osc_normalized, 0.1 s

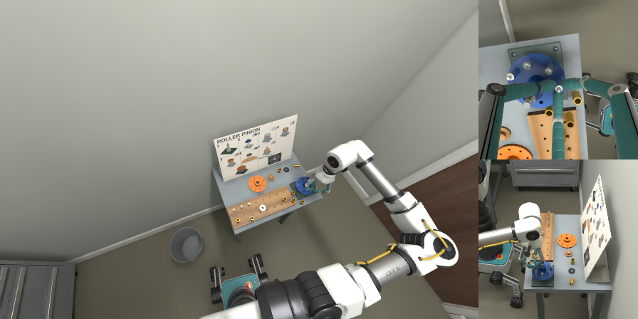R 436 -455 883, 0 0 -100, -86 51 0, 6, tips 0 -9 199, 10 5 199, -7 4 199. Base. Camera 193 -27 1724, 50 -12 -86, -24 -97 -1

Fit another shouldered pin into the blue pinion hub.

[0.002, 0.000, -0.017, 0.000, 0.000, 0.000, 1.00, 0.000, 0.000, 0.000, 0.000, 0.000, 0.000, 0.000, 0.000, 0.000, 0.000, 0.000, 0.000]
